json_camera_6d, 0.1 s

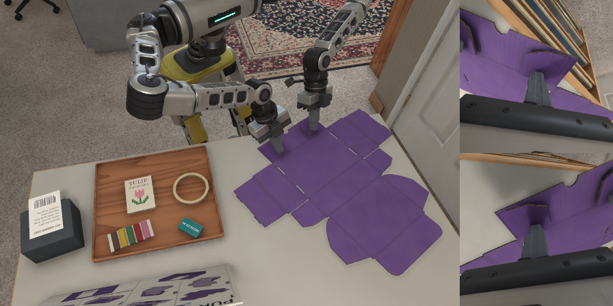R 146 -15 1004, 36 69 63, 82 -55 13, 0. L 262 -85 1054, 9 85 51, 75 -40 53, 0. Base. Camera 822, -2 -60 -80
{"right": {"position": [0.146, -0.015, 1.004], "rotation": [-0.437, -0.471, 0.767, 0.824, -0.551, 0.131], "gripper": 0.000}, "left": {"position": [0.262, -0.085, 1.054], "rotation": [-0.658, -0.338, 0.673, 0.748, -0.395, 0.533], "gripper": 0.000}, "base": [0.000, 0.000, 0.000]}

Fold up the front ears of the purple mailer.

{"right": {"position": [0.142, -0.035, 0.965], "rotation": [-0.430, -0.457, 0.779, 0.838, -0.523, 0.156], "gripper": 0.000}, "left": {"position": [0.266, -0.109, 1.019], "rotation": [-0.652, -0.325, 0.685, 0.748, -0.420, 0.514], "gripper": 0.000}, "base": [0.000, 0.000, 0.000]}
